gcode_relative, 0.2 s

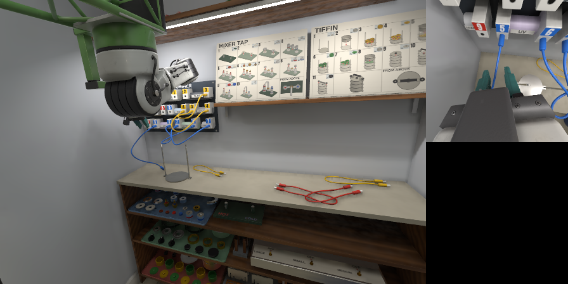R 811 398 309, 64 14 -76, 27 -96 5, 33. Base. Camera -93 -369 476, 90 34 -26, 34 -94 -7

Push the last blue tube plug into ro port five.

G91 G1 X-41.9 Y-2.1 Z-27.0 A-2.1 B-5.6 C9.7 S33.2
